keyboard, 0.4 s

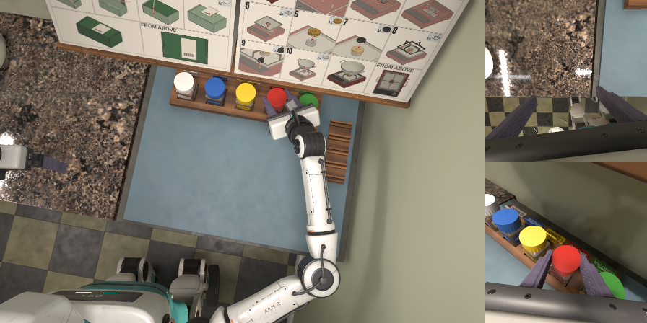R 107 1027 342, -23 70 68, 95 0 32, 57. L -500 879 119, 0 100 0, 100 0 -2, 128. Base. Camera 1158, 1 99 15, 100 -1 0

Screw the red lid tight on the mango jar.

R> f1 s1 e27 x10
